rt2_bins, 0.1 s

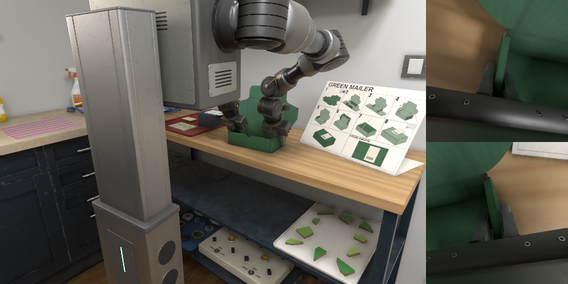R 585 -113 26, 55 -2 -83, -4 -100 0, 18. L 593 96 23, 54 1 -84, -5 -100 -5, 13. Base. Camera -510 -540 429, 77 55 -33, 58 -82 -3

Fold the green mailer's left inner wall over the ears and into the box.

0 128 128 130 128 128 128 200 128 128 128 128 128 128 213 128 128 128
